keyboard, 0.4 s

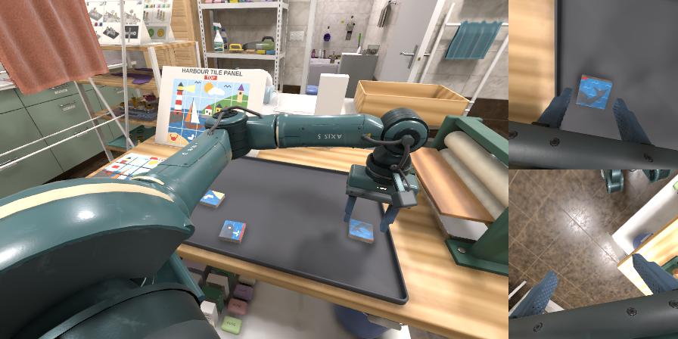R 486 98 -110, 0 100 0, -66 0 75, 110. L 241 351 324, 1 100 -1, -92 1 39, 62. Base. Head 49 34. Camera 1196, 0 56 83, 100 0 0

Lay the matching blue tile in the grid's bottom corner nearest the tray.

L> f19 w1 i1 x6
